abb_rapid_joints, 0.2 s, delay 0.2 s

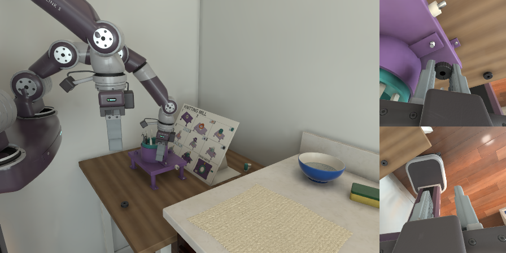R joints 10 -14 30 113 0 51 -10, 330 -233 377, 0 0 -100, 1 -100 0, 36. L joints -3 51 25 68 -3 46 -14, 493 170 136, -18 4 -98, -33 -94 2, 25. Torso joints 805. Base. Camera 345 -807 599, 26 91 -32, 96 -27 1
T_ROB_R: MoveAbsJ [9.6,-13.5,30.1,112.7,0.3,50.9,-10.1], vmax, fine, tool0;
T_ROB_R: g_MoveTo 36.4;
T_ROB_L: MoveAbsJ [-3.5,50.6,25.1,68.3,-2.6,46.4,-13.9], vmax, fine, tool0;
T_ROB_L: g_MoveTo 25.1;
Set_torso [805.4];
Set_base [0.0,0.0,0.0];

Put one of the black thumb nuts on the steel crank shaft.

T_ROB_R: MoveAbsJ [9.6,-13.7,30.1,112.8,0.3,51.0,-10.1], vmax, fine, tool0;
T_ROB_L: MoveAbsJ [-2.4,56.9,22.7,62.1,-5.1,47.8,-18.6], vmax, fine, tool0;
T_ROB_L: g_MoveTo 0.4;
Set_base [0.0,0.1,0.0];
